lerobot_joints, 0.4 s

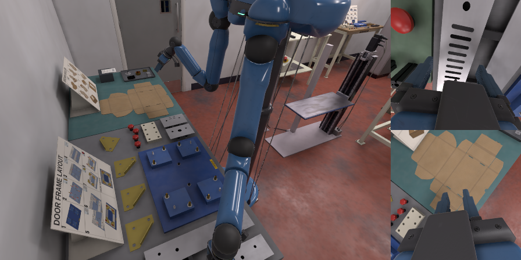R joints 37 -3 141 1 -102 -2, 393 -446 285, 48 -34 -81, -57 -82 0, 30. L joints 60 29 60 0 -89 -51, 339 673 55, 0 0 -100, 17 -99 0, 94. Torso joints 804. Base. Camera 497 880 861, -21 -74 -64, -97 25 3
{"right_j1.pos": 37.0, "right_j2.pos": -2.9, "right_j3.pos": 141.1, "right_j4.pos": 1.0, "right_j5.pos": -102.2, "right_j6.pos": -1.6, "right_grip.pos": 32, "left_j1.pos": 60.5, "left_j2.pos": 29.0, "left_j3.pos": 60.4, "left_j4.pos": 0.1, "left_j5.pos": -89.3, "left_j6.pos": -50.6, "left_grip.pos": 100, "t1.pos": 803.6, "forward.pos": 0.0, "left.pos": 0.0, "turn_left.pos": 0.0}

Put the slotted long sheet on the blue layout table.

{"right_j1.pos": 37.0, "right_j2.pos": -2.9, "right_j3.pos": 141.1, "right_j4.pos": 1.0, "right_j5.pos": -102.2, "right_j6.pos": -1.6, "right_grip.pos": 32, "left_j1.pos": 60.4, "left_j2.pos": 30.0, "left_j3.pos": 52.9, "left_j4.pos": 0.1, "left_j5.pos": -82.8, "left_j6.pos": -50.4, "left_grip.pos": 100, "t1.pos": 803.7, "forward.pos": 0.0, "left.pos": 0.1, "turn_left.pos": 0.0}
